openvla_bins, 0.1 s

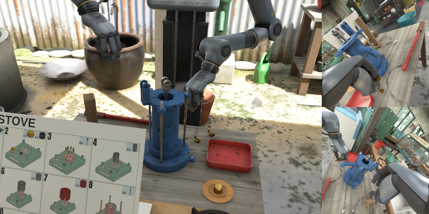R -162 -161 935, 0 86 52, 69 37 -63, 23, tips 17 27 123, 25 66 124, 6 67 124, -13 40 66. L 116 -5 1090, -1 87 50, 71 -34 62, 8, tips 16 -35 122, 25 -59 124, 6 -59 124, -14 -43 57. Base. Camera 685, 0 -86 -51

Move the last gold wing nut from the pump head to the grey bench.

128 128 128 128 128 128 61 128 128 128 128 128 128 128 128 128 128 128 128 127 141 138 129 128 127 0 128 128 128 128 128 128 128 128 128 128 128 128 128 128 128
